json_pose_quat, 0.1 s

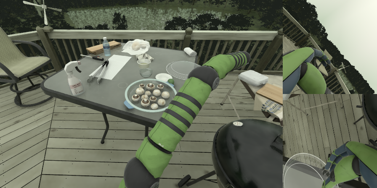R -146 -1012 1055, 74 -55 -38, -51 -10 -85, 51, tips 15 -1 145, 23 66 144, 6 65 144. L 490 81 1319, 24 -97 -2, -96 -24 -12, 118, tips 15 27 141, 23 -110 144, 6 -110 144. Camera 0 -81 1517, 28 -72 -63, -93 -36 0
{"right": {"position": [-0.146, -1.012, 1.055], "rotation": [0.147, -0.511, 0.654, -0.537], "gripper": 0.051, "thumb": [0.015, -0.001, 0.145], "index": [0.023, 0.066, 0.144], "middle": [0.006, 0.065, 0.144]}, "left": {"position": [0.490, 0.081, 1.319], "rotation": [0.397, 0.535, -0.472, 0.577], "gripper": 0.118, "thumb": [0.015, 0.027, 0.141], "index": [0.023, -0.110, 0.144], "middle": [0.006, -0.110, 0.144]}}

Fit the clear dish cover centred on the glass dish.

{"right": {"position": [-0.144, -1.013, 1.024], "rotation": [0.197, -0.440, 0.668, -0.567], "gripper": 0.039, "thumb": [0.015, 0.011, 0.147], "index": [0.023, 0.063, 0.144], "middle": [0.006, 0.064, 0.144]}, "left": {"position": [0.490, 0.081, 1.318]}}
